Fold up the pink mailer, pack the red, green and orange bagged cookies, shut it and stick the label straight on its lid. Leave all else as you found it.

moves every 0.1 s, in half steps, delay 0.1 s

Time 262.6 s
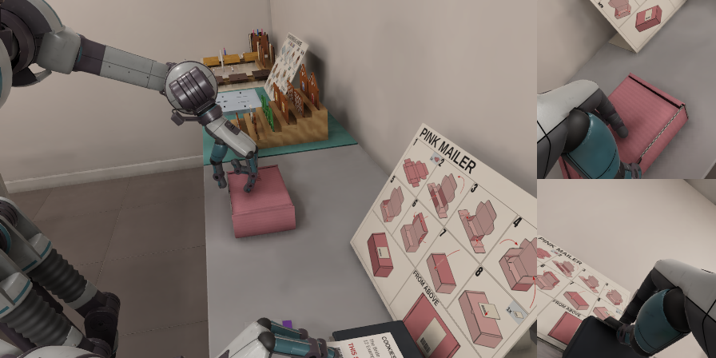C526 R507620353593534512534406505000t522550652i526565655m509554583e347638387 L468621489485599503403484520025t521474653i522410655m508446593e419580603

hold
R504498500m500501498 Lt500497500i500501500
R506488500 Lt500496500i500504500
R512480501 Lt500496500
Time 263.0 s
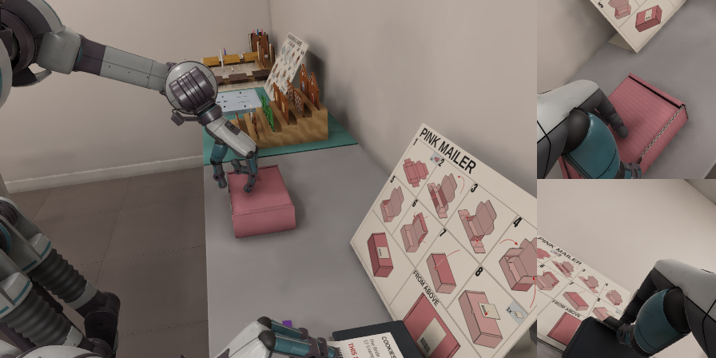C526 R507620353593534513534406505000t522550652i526565655m509555579e347637386 L468621489485599503403485519024t521472653i522411655m508446593e419580603

R514476503 Lt500497500i500504500
R516468503 Lt500497500i500504500
R520460503 Lt500497500i501504500
R518454501e504484462 Lt500497500i501505500
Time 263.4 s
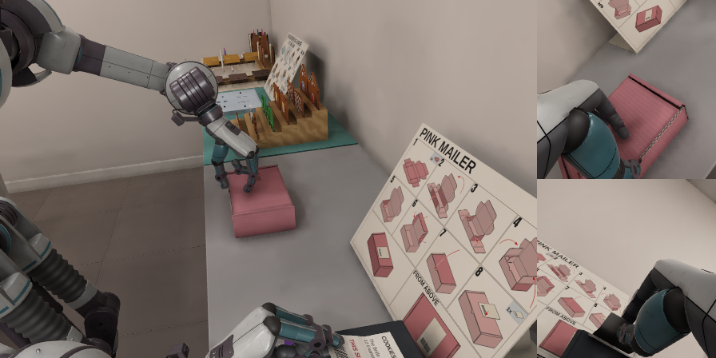C526 R510613353593535513534406505000t522551652i526564655m509555579e347636382 L468621489485599503403485520019t521468653i522413655m508446593e419580603

R508442501e495478454 Lt500497500
R493436512e479474453 Li501505500
R482436529e469474458 Lt500499500i500502500
R476462561e461488483 Lt501491498i502511498m500500497
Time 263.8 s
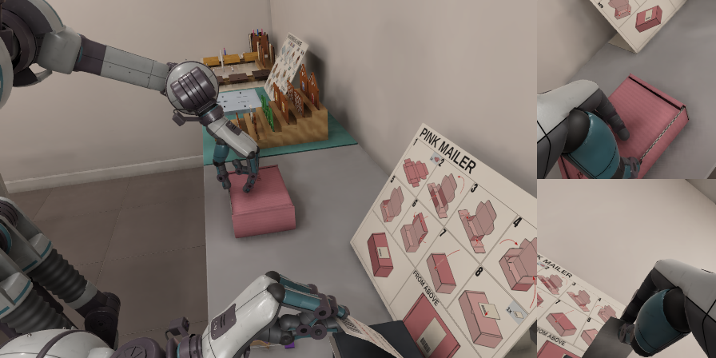C526 R511601355593535513534406505000t521551652i526564655m509555579e346631373 L469621489485599503403484520014t522465653i523416655m508446593e419580603

R474490586e459504513 Lt502482495i503520495m500501496
R473504600e462512530 Lt502479493i504522493m500501496
R473502602e464512530 L500502502t501487496i502513496m500500496
R471504600t505523490m500501500e466508528 L500486502t498514504i497486504m500500503
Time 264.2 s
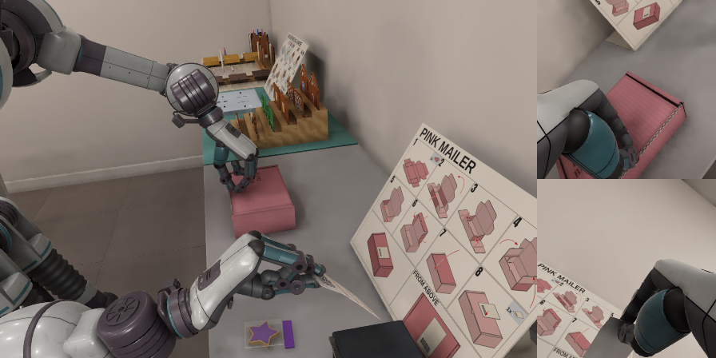C526 R504598376593535512534406505000t521551652i526564655m509555579e336630373 L468622489483599503403483520000t523450649i526434650m509446588e419581603

R471504600e468508526 L500472500m500500503
R471504600e472506522 L500458500m500500503
R473508600 L500456502500502500500m500499502
R473504600 L513466513498514498500
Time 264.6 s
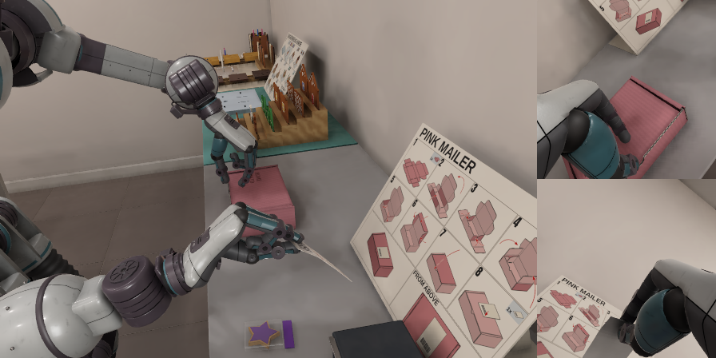C526 R498599398593534512534406505000t521551651i526564655m509556579e330631377 L468614489484599503404483520010t521464653i523420654m509446592e421577603

R473502600 L523488524496526496500
R471504600e484508527 L528498530496532494500
R471504600e488512535 L528498530494532494500
R473504600e490514535 L528498530494532494500
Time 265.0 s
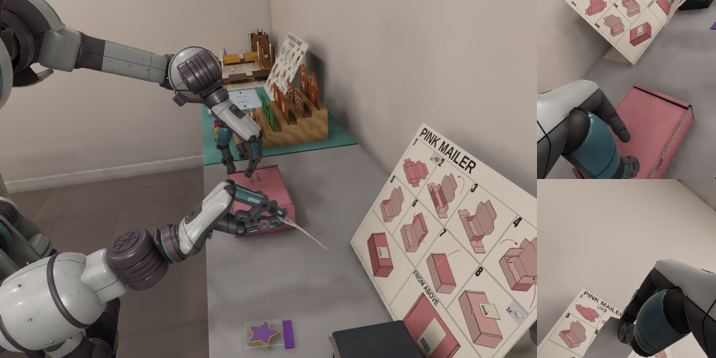C526 R493599417593534512534406505000t521551651i526564655m509556579e327632380 L473612494488599504409487538011t521465653i523419655m509446593e418574608

R473504600e494512534 L528500532494534494500
R473504600 L528498530494534494500
R471504600 L528498530494532494500
R471506600e490518555 L528500530494532494500
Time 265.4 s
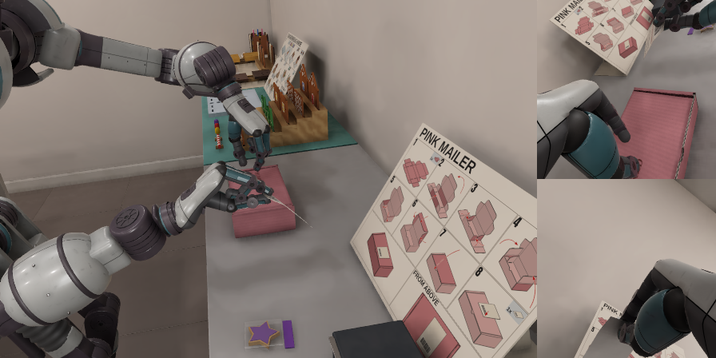C526 R487600438593534512534406505000t521551651i526564655m509556579e325635388 L479611500494600503420493560012t521465653i523419655m509446593e413570616

R473504600e490518565 L528498530494532494500
R473502600e499514548 L528498532494532494500
R473502600e508508525 L526496530496530494500
R473506598e520506505 L517500517496520496500
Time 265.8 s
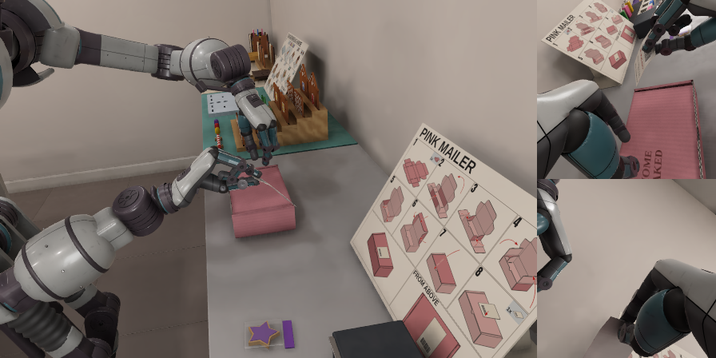C526 R481601463593535512534406505000t521551651i526564655m509556579e324639402 L486611508499600501439499579012t521465653i523419655m509446593e408566622

R473504598e532506498
R471506598t506523491i504472487e530510506
R474502592e529510516
R482502559500498500500e519506509
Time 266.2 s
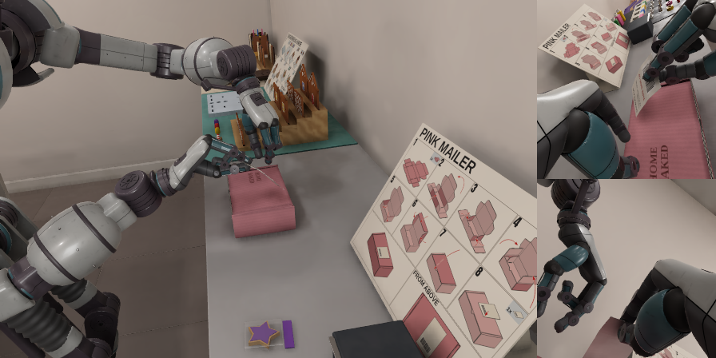C526 R475602481593534512534406505000t521551652i526564655m509556579e329640404 L487611508500600500442501581012t521465653i523419655m509446593e408566623

R495500522
hold
hold
R500502498500498500500
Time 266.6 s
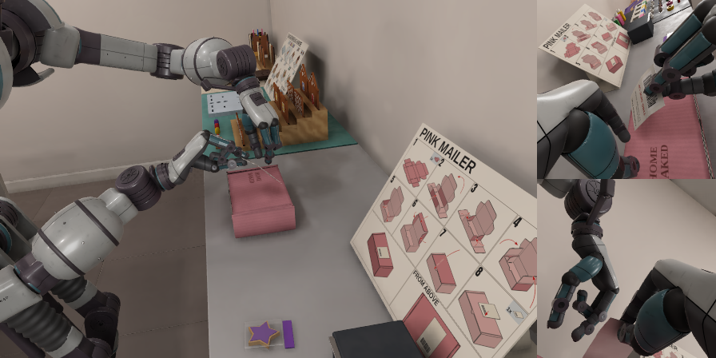C526 R474601486593534512534406505000t521551652i526564655m509556579e332641405 L487611508500600500441501581012t521465653i523419655m509446593e408566623

hold
R500512500
R500530500
R494540498
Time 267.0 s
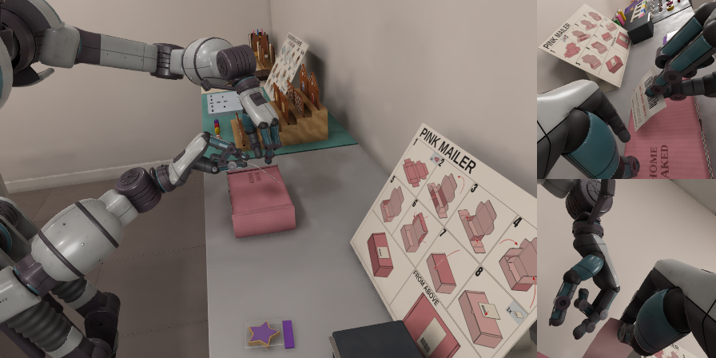C526 R474603486593534513534406505000t521551652i526564655m509556579e331641404 L487611508500600500441501581012t521465653i523419655m509446593e408566623

R488536497
R484532497t507524490
R486526499
R490520499500498500500
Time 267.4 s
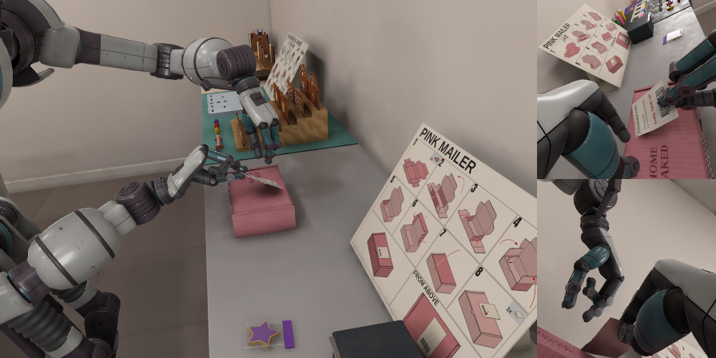C526 R471611486593534513534406505000t521551652i526564655m509556579e328640400 L487611508500600500441501581012t521465653i523419655m509446593e408566623

hold
hold
R500500500
hold
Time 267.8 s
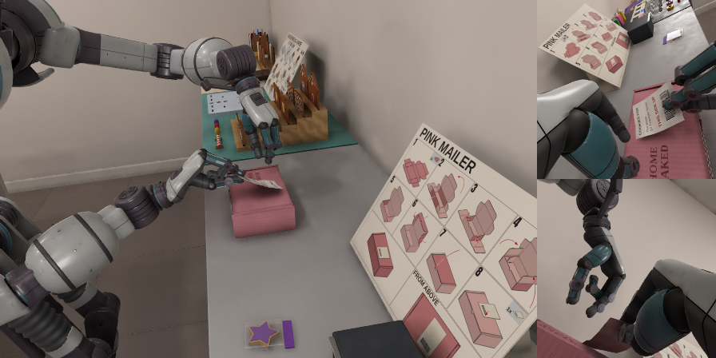C526 R471613486593534514534406505000t521551652i526564655m509556579e328639399 L487611508500600500441501581012t521465653i523419655m509446593e408566623

hold
hold
hold
hold
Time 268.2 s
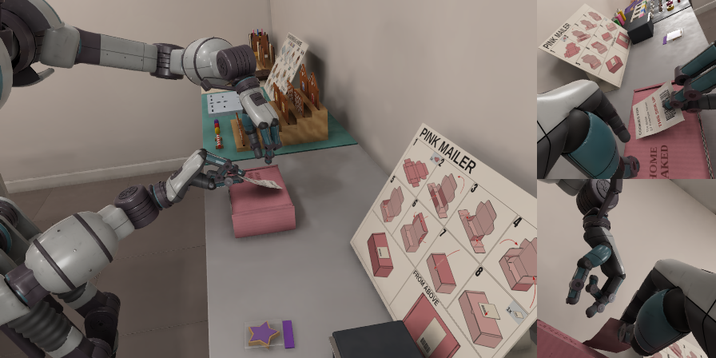C526 R471613486593534514534406505000t521551652i526564655m509556579e328639399 L487611508500600500441501581012t521465653i523419655m509446593e408566623

R502498504512510503500
R504498506524518506500e497512552
R503498508528522508500e511512547
R506498506526520506500e520512535
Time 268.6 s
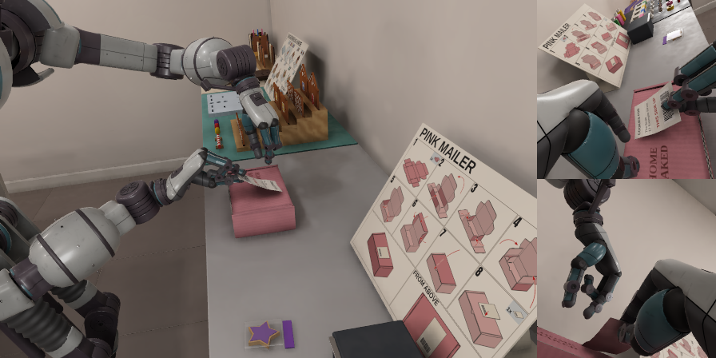C526 R471613486593535510536407492000t521551652i526564655m509556579e328640405 L487611508500600500441501581012t521465653i523419655m509446593e408566623

R504500504518512503500
Re505504510
hold
hold
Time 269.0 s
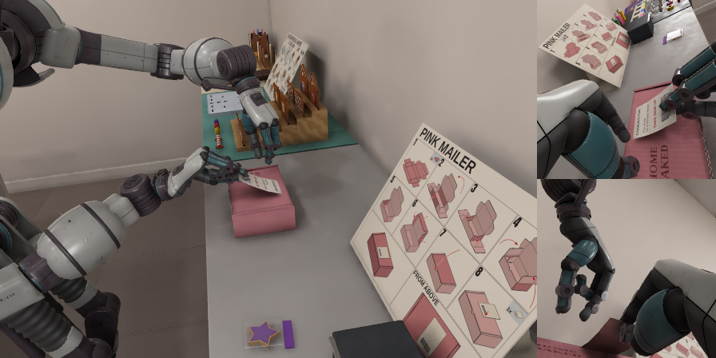C526 R472613487593536507537409480000t521551652i526564655m509556579e330642410 L487611508500600500441501581012t521465653i523419655m509446593e408566623

R502500502500504500500e510500503 L508506476500514500500e523496481
R504500502500506500500e518502503 L517514451500530500500
R506500500e514502503 L522518437500536500500
R504502500500502502500e506502500 L522520437502536500500
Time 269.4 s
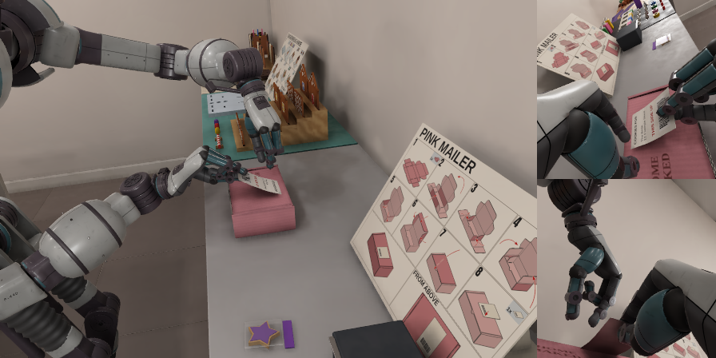C526 R472612487593536505536409479000t521551652i526564655m509556579e332642410 L489613502501600500453501588012t521465653i523419655m509446593e412566619

R496506500t508524490e509498489 L520514439500536500500
R492512499e512496477 L516514445500532500500
R494512498 L508526466500520500500
L501534488
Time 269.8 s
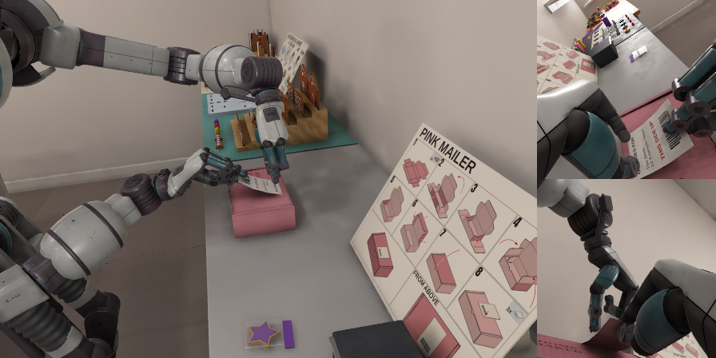C526 R471614487593537504537410478000t522550652i526564655m509556579e334642407 L493617489500600500477500597012t521465653i523419655m509446593e424569605

L496530500
L496518502
L496514500
R500500500 L498516500
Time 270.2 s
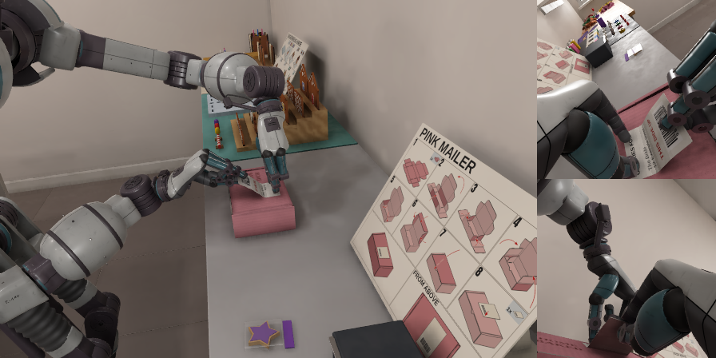C526 R471614487593537504537410479000t522550652i526564655m509556579e334642407 L492621489500600500477500597011t521465653i523420654m509446593e423571605

L498516500
Lt500496500i500502500m500500499
Lt501493499i501505499m500501496
Lt501492499i501506499
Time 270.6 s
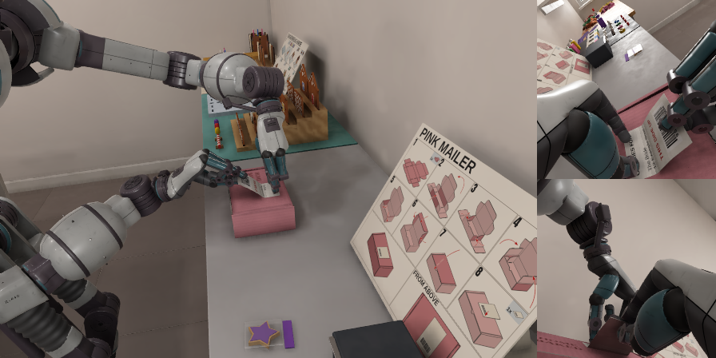C526 R471615487593537504537410478000t522550652i526564655m509556579e334642407 L492621489500600500477500597010t521464653i523421654m509446591e423571605

Rt506518493i503479491 Lt501494499i501505499m500500496
Rt502506498i501493497 L500516500t501497499i500501500m500500496
R502498500t500499500i499500500 Lt500499500i499498501m500500496
R502496500i499501500 Lt501500500i499497501m500500497
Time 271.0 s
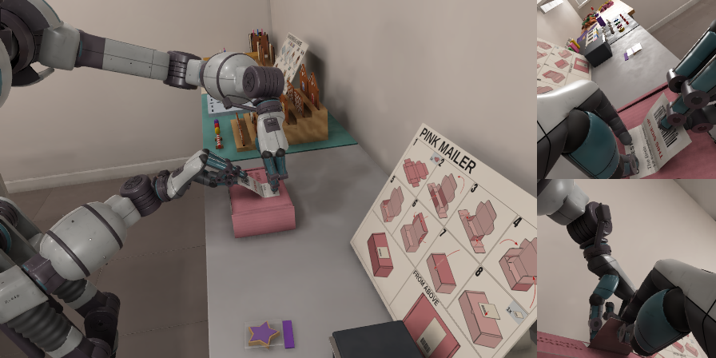C526 R471615487593537504537410478000t522550652i526565655m509556579e334642407 L492622489500600500477500597006t521462652i524425653m509446587e423571605

Rt500499500 Li499496501m500499499
R502498500t500499500i500501500 L500516498504500500500t500501500m500500501
R502498500t501498500i500503500 L500516498508500503500i499495501m500500503
Rt501493500i499510499m500499504 Lm500500503
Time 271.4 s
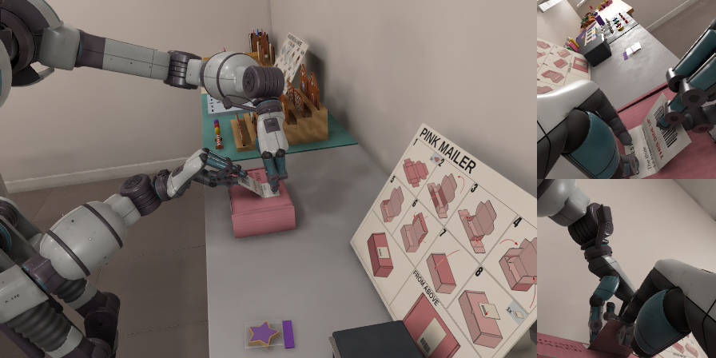C526 R471614487593537504537410478000t521547652i525566655m509556579e334642407 L492622488500600503478497597006t521463653i524426653m509446586e424570604

Rt501490500m500500507 Lm500500503
R500500500t501489501m500500507 Lt500502501i499491503m500500506
Rt502491501i499503501m500501505 Li498490503m500501504
Rt502494501m500500503 Lt500502501i498488503m500500503
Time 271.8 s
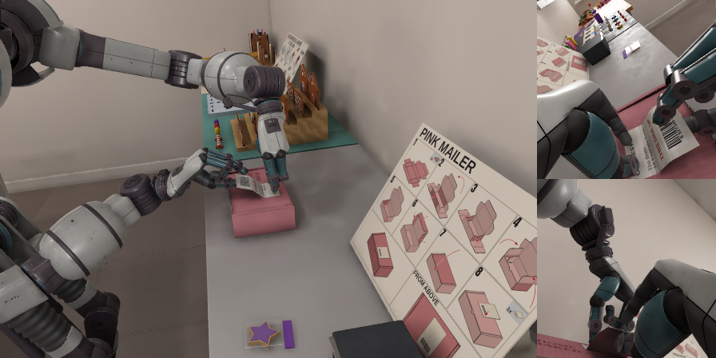C526 R471614487593537504537410479007t520538653i525575654m509556586e334642407 L492622488499600503478497597007t521464653i524426653m509446591e424570604

Rt503496501m500500503 Li498487503
R502502500m500500503 L502502500500500500500t500501500i498486503
Rt504500501 Li498485503
Rt503501500m500499504 Li498487502
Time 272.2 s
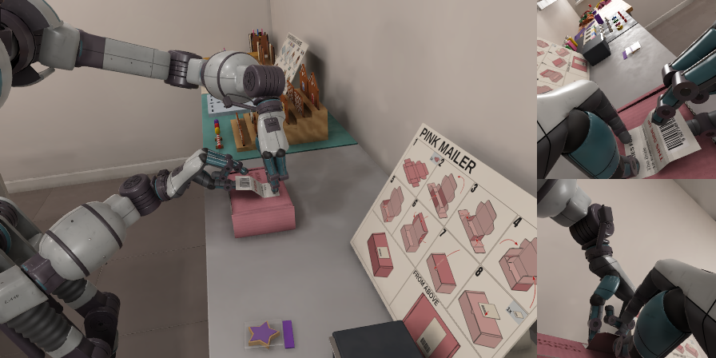C526 R471614487593537504537410479012t522533654i524576655m509556590e334642407 L492621489499600502478498597012t521465653i523418655m509446593e424570604

Rt502503500
Li499493501
Rt501503500 Li499495501
Rt500502500 Li499496500
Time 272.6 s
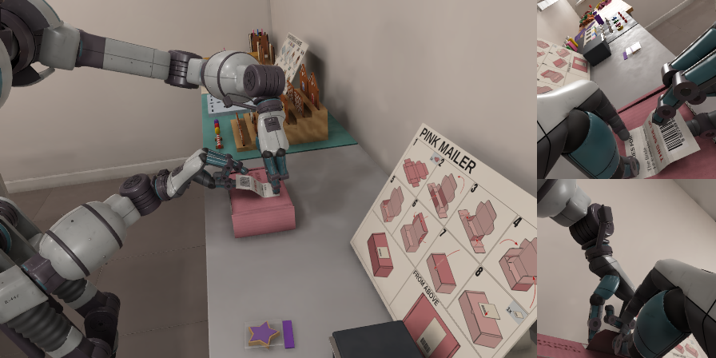C526 R471614487593537504537410479009t523536654i524576655m509555593e334642407 L492621489500600502478498597014t521465653i523415656m509446593e424570604

R502500502t500502500 L502514500i499497500
R504500504 L500524502506498502500i499498500
R504502504t500501500 L500526504
Rt500501500 Li499498501
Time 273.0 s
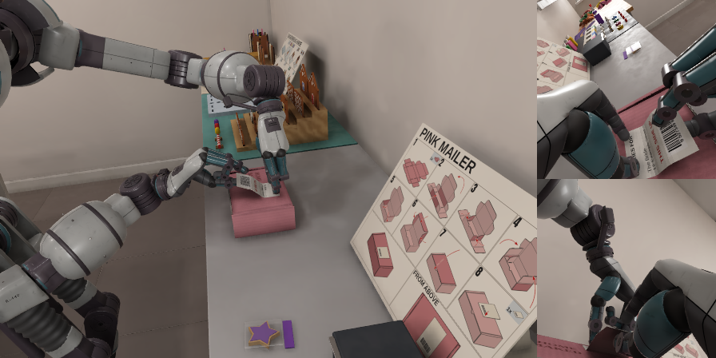C526 R471614487593537504537410478006t522538653i524576655m509555593e334642408 L492621488499600503477497597013t521465653i523416655m509446593e424570603

Li499499501
hold
Li500499500
Rt500499500 Li500499500
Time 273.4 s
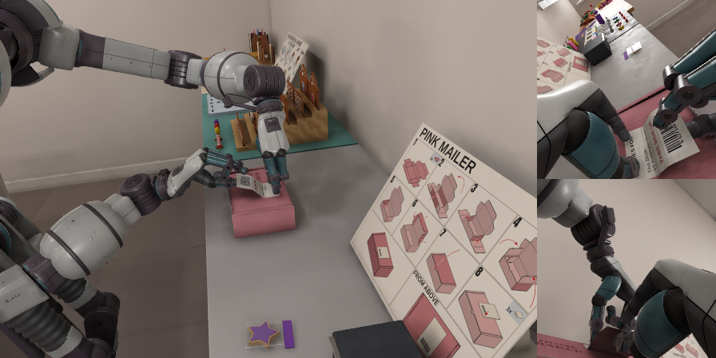C526 R471614487593537504537410479005t522539653i524576655m509555593e334642408 L492621488499600502477498597013t521465653i523417655m509446593e424570604

Li500501500
R506500502
hold
Li500501500
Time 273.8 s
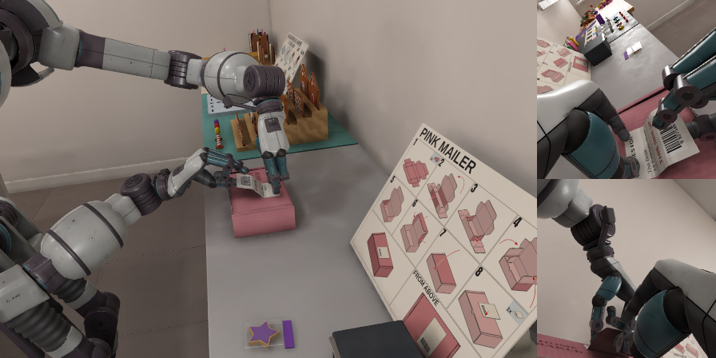C526 R472614487593537504537410478006t521539653i524576655m509555593e335642408 L492621488499600502477498597013t521465653i523417655m509446593e424571604

Rt501499500 Li500502500
R504500500
R500500500t501496499i500502499
R486498499t501492499i499506499 L499524508500500500500i500503500
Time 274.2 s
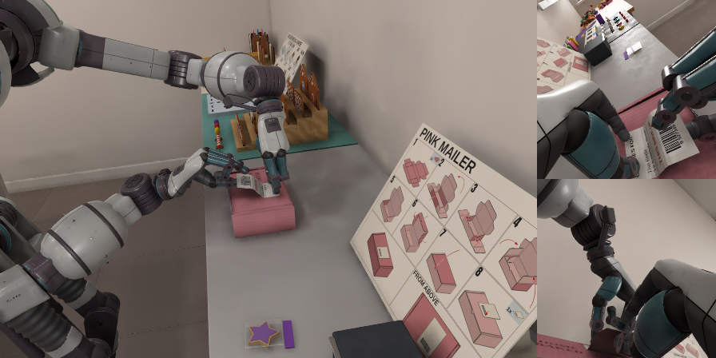C526 R472614487593537504537410478007t521538653i524576655m509555593e335642408 L492621488499600502477498597013t521465653i523417655m509446593e424571604

R470498496t501488499i499509500 L499524510496500500500
R454496495t500488500i498511500 L497524512494500500500
R447496488496498500500t499490501i498511500 Li500503500
R452504471486488499500i499509500 L500524504504500500500i501504500
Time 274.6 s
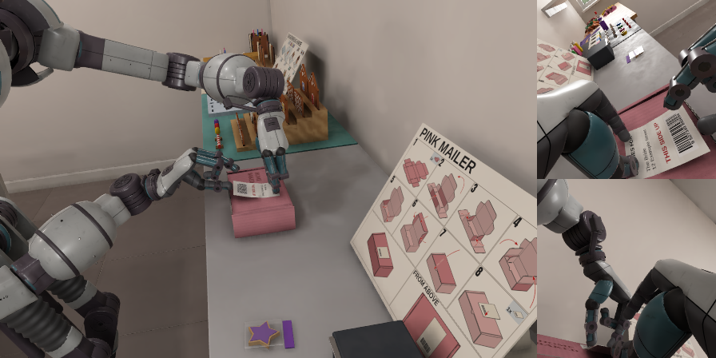C526 R462613486593537504537409480027t521524653i522588655m509555593e327640404 L492621489500600497477503597009t521462652i523418655m509446593e421573606

R463508455476478498500t500498501e488460375 L502522500508500501500
R467510448472476498500t501501500e499448358 Lt501504501
R471508454474478498500 L500524502506500502500i500503499
R483504477486486499500t500501500 L500524506t501502501
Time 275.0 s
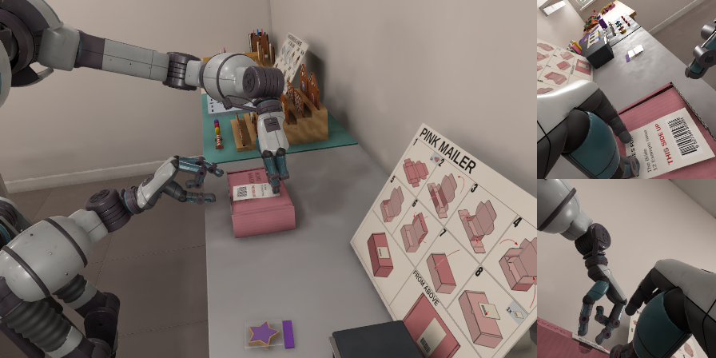C526 R455614477592537511537407500031t521522653i522593655m509555593e325633383 L493621488501600499477501597011t521465653i523421655m509446593e422572605

Li500500499
hold
hold
R506492464500502504500 L498504506i500501500
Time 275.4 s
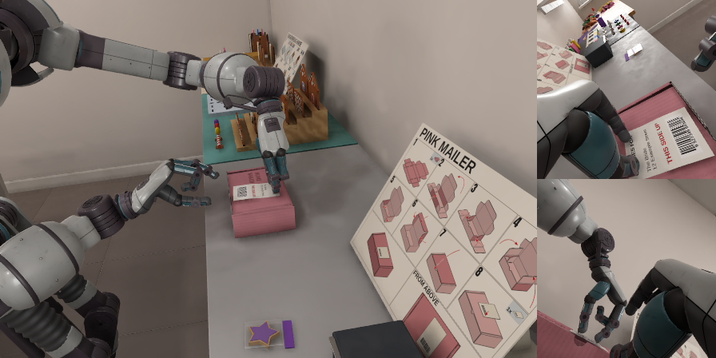C526 R453614476592537514537407505031t521523653i522593655m509555593e325628374 L492621488500600500477500597010t521463653i523419654m509446593e423571604

R509482428500500506500 L492490505
R510474412498500506500 L460488497506498500500t500503500
R508474414498500506500 L429498487510500503500t499500500i500500501e493488514
R506478414500502506500 L443520490508500503500t499499499i500499500
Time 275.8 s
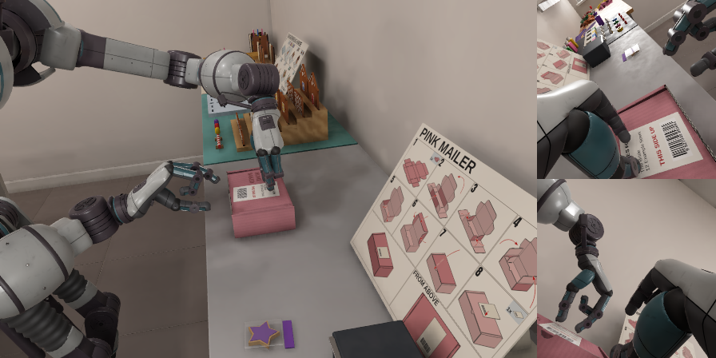C526 R455609460590542514541409506031t521523653i522593655m509555593e324619359 L484620488499600504477496597013t522466654i523420655m509446593e422570607

R507480420500502506500 L478532499i500499500
R507488452 L498528502496500500500
R505498484 L500524506490500499500
L497524508488500499500
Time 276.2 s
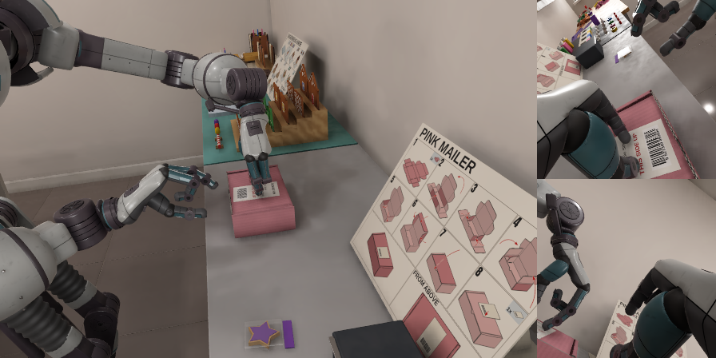C526 R456606449589544514544410506031t521523653i522593655m509555593e324610349 L482622487500600502477498597010t521465653i524422654m509446593e420571608

R500502502 L497520508490500499500i499496502
L500504504494502500500
L494490500t501503502
L458488495498500500500i500498500
